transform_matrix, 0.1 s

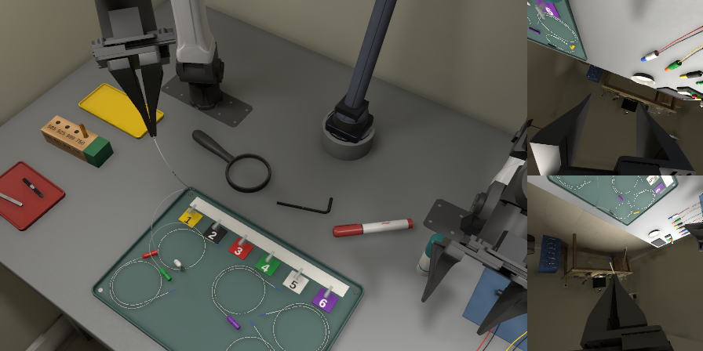R 374 -89 325, 49 56 -67, -76 65 -1, 1. L 279 297 128, 85 -2 -53, -7 99 -15, 75. Camera 630 250 764, -49 -35 -80, -57 82 -1
right matrix: -0.431 -0.759 0.489 0.374 -0.516 0.652 0.556 -0.089 -0.741 -0.012 -0.672 0.325; gripper: 0.001
left matrix: -0.530 -0.068 0.845 0.279 -0.164 0.986 -0.023 0.297 -0.832 -0.151 -0.534 0.128; gripper: 0.075

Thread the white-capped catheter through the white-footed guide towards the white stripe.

right matrix: -0.393 -0.723 0.568 0.373 -0.429 0.691 0.582 -0.090 -0.813 -0.015 -0.582 0.363
left matrix: -0.530 -0.068 0.845 0.279 -0.164 0.986 -0.024 0.297 -0.832 -0.151 -0.534 0.128
